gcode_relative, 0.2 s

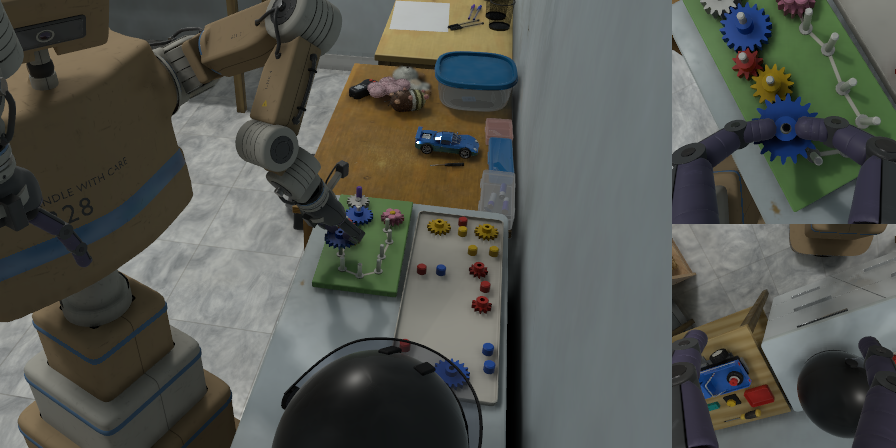R 344 -278 357, 0 0 -100, 0 100 0, 126, tips 0 -74 146, 0 74 147. L 347 309 60, 3 53 -85, 100 -6 0, 13, tips 0 17 130, 0 -13 131. Base. Camera 921 -544 856, -45 66 -60, 83 56 0

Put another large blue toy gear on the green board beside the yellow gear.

T2 G91 G1 X0.2 Y1.2 Z-4.0 A0.0 B0.0 C-2.9 S0.2
